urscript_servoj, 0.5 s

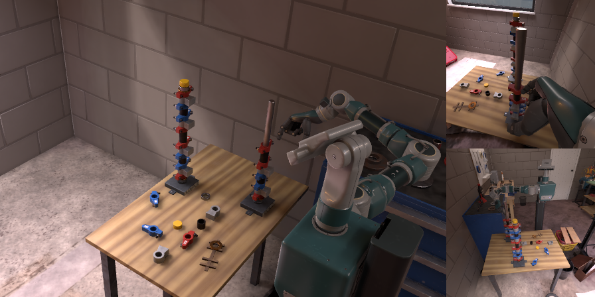R joints 86 107 -79 92 127 -64 -6, 397 -495 322, 5 53 -85, 100 -7 2, 49, tips 15 3 124, 15 91 126, 6 43 74, -10 40 65, -21 39 57. Torso joints 649. Base. Camera -186 825 1248, 45 -69 -57, -81 -58 6
servoj([1.4997, 1.8687, -1.3716, 1.6040, 2.2212, -1.1222, -0.1088])
rq_move(124)
set_thumb([0.015, 0.003, 0.124])
set_index([0.015, 0.091, 0.126])
set_middle([0.006, 0.043, 0.074])
set_ring([-0.010, 0.040, 0.065])
set_little([-0.021, 0.039, 0.057])
set_torso([0.649])
set_base([0.000, 0.000, 0.0000])

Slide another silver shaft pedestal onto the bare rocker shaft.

servoj([1.5608, 2.1300, -1.4462, 1.8861, 2.3599, -1.2212, -0.2406])
set_thumb([0.015, 0.002, 0.124])
set_index([0.015, 0.090, 0.126])
set_middle([0.007, 0.044, 0.074])
set_ring([-0.010, 0.040, 0.066])
set_little([-0.021, 0.039, 0.059])
set_base([0.000, 0.000, 0.0006])
